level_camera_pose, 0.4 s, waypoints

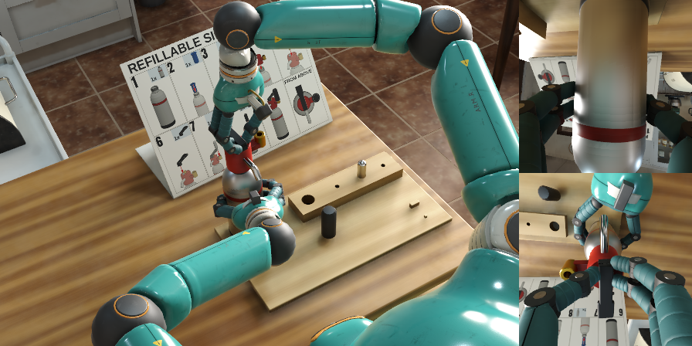R -82 808 889, -6 100 3, -80 -3 -60, 9, tips 0 -13 144, 12 14 146, -12 13 146. L -82 957 899, -22 44 87, -97 1 -26, 64, tips 0 46 145, 12 -35 146, -12 -36 146. Base. Camera 1916, -4 71 71, 100 6 0
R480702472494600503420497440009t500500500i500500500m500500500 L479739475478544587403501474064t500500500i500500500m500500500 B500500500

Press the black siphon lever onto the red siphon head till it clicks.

R479705472495600503420498440000t500534477i500470484m500469483 L479739475478544587403501474050t500462490i500530492m500530492 B499500500
